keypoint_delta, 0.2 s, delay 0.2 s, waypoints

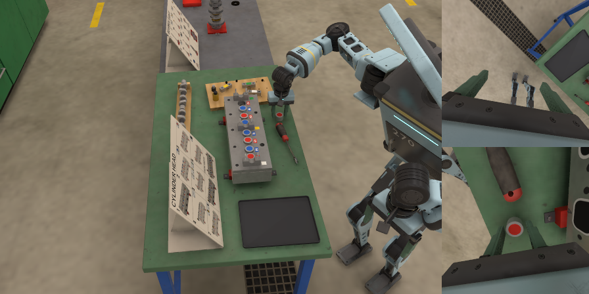R 222 1199 1344, 0 100 0, -100 0 -7, 45. L 386 890 527, 0 100 0, -54 0 84, 110. Base. Camera 1229, -3 72 69, 100 4 0

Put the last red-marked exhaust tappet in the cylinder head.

R501500500459500497539500503 L500500500500499500500499500 B500500500
